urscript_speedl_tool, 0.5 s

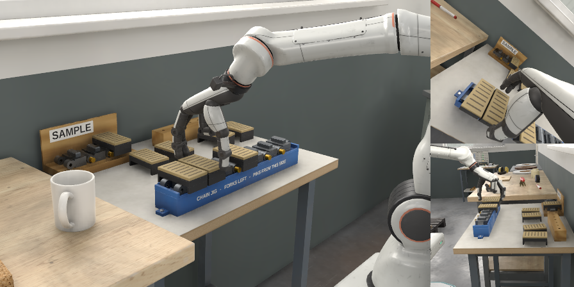R -23 430 1202, 0 100 -1, -75 1 66, 111, tips 21 0 177, 34 132 178, 9 132 178, -14 57 92, -30 55 83. Base. Camera 538, 1 32 95, 100 -2 0

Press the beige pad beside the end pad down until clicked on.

speedl(in_tool([0.001, 0.000, -0.020, -0.01, -0.01, 0.02]), a=5)
rq_move(122)
set_thumb([0.000, 0.037, 0.000])
set_index([0.000, -0.040, 0.000])
set_middle([0.000, -0.040, 0.000])
set_ring([0.000, 0.000, 0.000])
set_little([0.000, 0.000, 0.000])
set_base([0.000, 0.000, 0.000])
